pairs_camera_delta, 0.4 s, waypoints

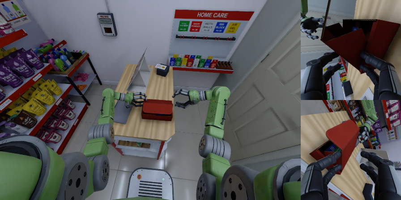R 177 -2 718, -84 14 53, -33 -89 -30, 48, tips 18 -32 146, 18 32 147, -18 32 147, -18 -32 147. L -52 7 815, 91 18 38, -40 60 69, 49, tips 19 30 146, 18 -36 146, -18 -34 146, -18 32 146. Base. Head 5 52. Camera 1621, 0 -62 -78

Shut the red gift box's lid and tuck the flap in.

R: position x=-29 y=-1 z=-38 rotation rx=-18.4 ry=+4.0 rz=+6.2 grip=+1 thumb thumb_x=+0 thumb_y=+0 thumb_z=+0 index index_x=+0 index_y=+0 index_z=+0 middle middle_x=+0 middle_y=+0 middle_z=+0 ring ring_x=+0 ring_y=+0 ring_z=+0 | L: position x=+1 y=+5 z=+4 rotation rx=+0.0 ry=+0.0 rz=+0.1 grip=+15 thumb thumb_x=+0 thumb_y=+17 thumb_z=+2 index index_x=+0 index_y=+3 index_z=+0 middle middle_x=+0 middle_y=+0 middle_z=+0 ring ring_x=+0 ring_y=+6 ring_z=+1 | base forward=+0 left=+0 turn_left=+0.0
